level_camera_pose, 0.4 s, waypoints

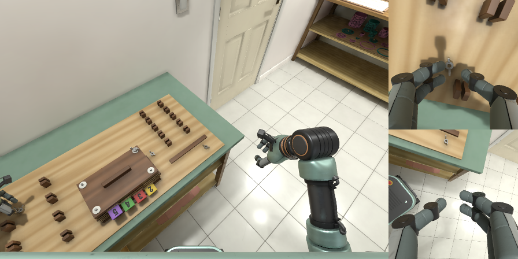R 228 575 315, -16 91 39, 53 -26 81, 19, tips 0 -19 146, 12 18 147, -12 17 147. L -675 750 182, 1 100 0, 81 -1 -58, 23, tips 0 20 145, 12 -19 147, -12 -19 146. Base. Head 0 54. Camera 1641, 0 81 58, 100 0 0
R557644329484591539553474581019t500500500i500500500m500500500 L331687296501600500581499442023t500500500i500500500m500500500 B500500500 E500500

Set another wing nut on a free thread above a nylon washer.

Ri500501500 L329689295500600500580500440023i500500499
